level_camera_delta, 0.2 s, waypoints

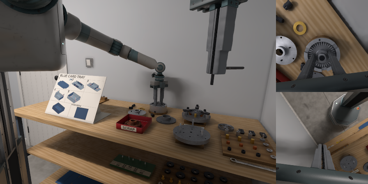R 156 19 318, 0 100 0, -42 0 91, 4. L 151 325 1106, 0 100 0, 84 1 54, 44. Base. Camera 390, 0 21 98, 100 -1 0

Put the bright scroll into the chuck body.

R500500500500500500496 L500501500500500500490 B500500500
